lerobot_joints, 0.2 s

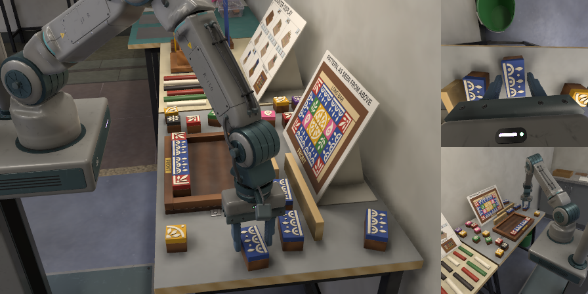R joints 22 51 -22 92 26 42 27, 504 -340 37, 0 0 -100, -99 -11 0, 52. Torso joints 532. Base. Camera 393 -972 640, 7 85 -52, 99 -10 -3
{"j1.pos": 22.3, "j2.pos": 50.5, "j3.pos": -22.2, "j4.pos": 92.5, "j5.pos": 26.0, "j6.pos": 42.2, "j7.pos": 26.9, "grip.pos": 48, "t1.pos": 532.0, "forward.pos": 0.0, "left.pos": 0.0, "turn_left.pos": 0.0}

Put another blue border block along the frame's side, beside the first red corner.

{"j1.pos": 22.3, "j2.pos": 50.6, "j3.pos": -22.1, "j4.pos": 92.4, "j5.pos": 26.0, "j6.pos": 42.3, "j7.pos": 26.9, "grip.pos": 11, "t1.pos": 532.0, "forward.pos": 0.0, "left.pos": 0.0, "turn_left.pos": 0.0}
